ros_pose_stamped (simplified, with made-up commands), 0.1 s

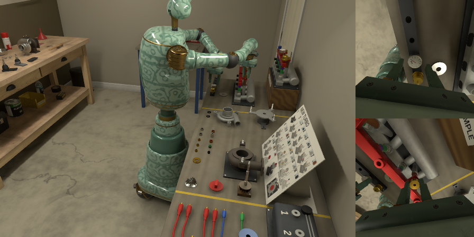R 542 41 175, -1 0 -100, 76 -65 0, 23. L 361 198 70, 0 0 -100, 77 -64 0, 56. Base. Camera -70 -1654 851, 7 86 -50, 100 -8 0
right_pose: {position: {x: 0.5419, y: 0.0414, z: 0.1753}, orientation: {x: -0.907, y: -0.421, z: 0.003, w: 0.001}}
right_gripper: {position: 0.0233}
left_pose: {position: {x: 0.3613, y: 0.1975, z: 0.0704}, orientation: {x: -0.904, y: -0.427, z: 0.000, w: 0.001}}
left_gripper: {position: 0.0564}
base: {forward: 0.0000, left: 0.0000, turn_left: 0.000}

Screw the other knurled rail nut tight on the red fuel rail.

right_pose: {position: {x: 0.5426, y: 0.0414, z: 0.1739}, orientation: {x: -0.969, y: -0.249, z: 0.003, w: 0.001}}
right_gripper: {position: 0.0007}
left_pose: {position: {x: 0.3618, y: 0.1975, z: 0.0703}, orientation: {x: -0.904, y: -0.427, z: 0.000, w: 0.001}}
base: {forward: -0.0001, left: -0.0002, turn_left: 0.000}
